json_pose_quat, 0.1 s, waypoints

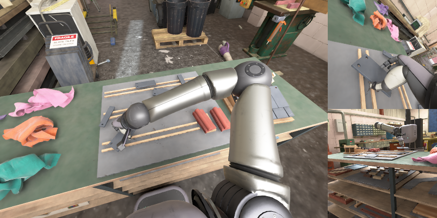R 383 83 888, -7 5 -100, 73 68 -1, 32, tips 13 9 105, 13 69 105, 5 38 53, -8 36 46. Base. Head -14 53. Camera 123 -19 1353, 59 -15 -80, -25 -97 0
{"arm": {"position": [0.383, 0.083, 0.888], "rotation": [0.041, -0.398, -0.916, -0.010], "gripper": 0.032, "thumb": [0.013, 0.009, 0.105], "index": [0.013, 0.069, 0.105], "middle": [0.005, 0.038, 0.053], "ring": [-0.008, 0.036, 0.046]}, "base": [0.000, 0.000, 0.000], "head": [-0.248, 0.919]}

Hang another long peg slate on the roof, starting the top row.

{"arm": {"position": [0.380, 0.081, 0.889], "rotation": [0.046, -0.299, -0.953, -0.031], "gripper": 0.017, "thumb": [0.013, 0.018, 0.104], "index": [0.014, 0.058, 0.104], "ring": [-0.008, 0.035, 0.047]}, "head": [-0.237, 0.918]}
